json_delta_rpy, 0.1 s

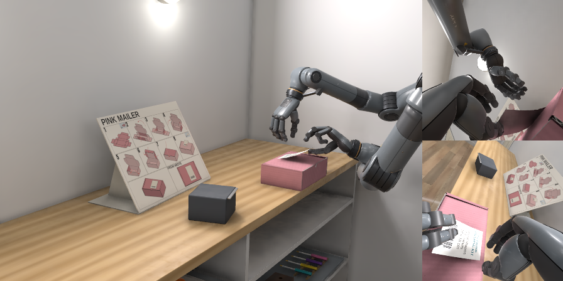R 615 -56 994, -7 -17 -98, 43 88 -19, 24, tips 16 26 124, 25 67 125, 6 67 125, -14 67 121. L 518 -26 980, 78 52 -34, -41 2 -91, 27, tips 16 -23 124, 25 -67 124, 6 -67 125, -13 -41 66. Base. Camera -142 1747 1406, 50 -84 -22, -85 -52 2

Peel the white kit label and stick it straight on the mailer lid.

{"right": {"position": {"x": -5.2, "y": 1.6, "z": -4.3}}, "left": {"position": {"x": -1.5, "y": -0.1, "z": -4.8}, "rotation": {"roll": -0.3, "pitch": 0.7, "yaw": 0.0}}}
